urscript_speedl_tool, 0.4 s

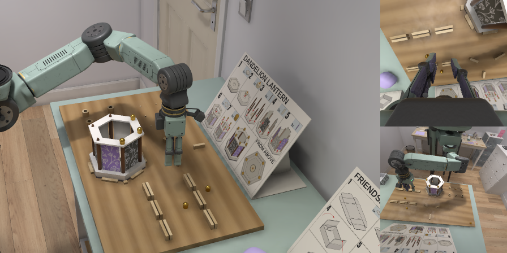R -6 895 1116, 0 100 0, -19 0 98, 34. Base. Camera 1054, 3 58 81, 100 -5 0

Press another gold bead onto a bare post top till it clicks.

speedl(in_tool([-0.065, -0.148, 0.145, 0.00, 0.00, 0.00]), a=5)
rq_move(184)
set_base([0.000, 0.000, 0.000])
